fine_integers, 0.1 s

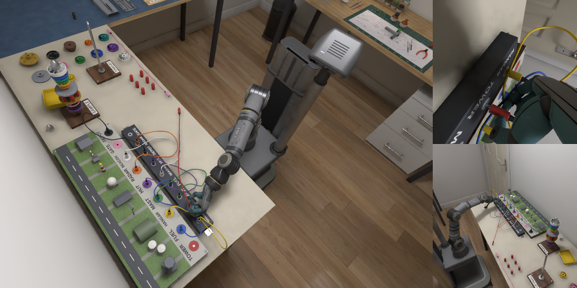R 583 178 52, 73 -47 -50, 50 86 -8, 2, tips 15 28 90, 16 48 91, 6 38 54. Base. Camera 805 411 987, -43 -33 -84, -75 65 13
58268,17806,5219,5064,20548,-3979,237,1459,2761,9023,1563,4762,9137,566,3753,5388,0,0,0

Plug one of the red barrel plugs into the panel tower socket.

58089,17795,5000,5071,20550,-3984,0,1511,3160,8860,1634,4362,8931,568,3752,5398,1,1,0
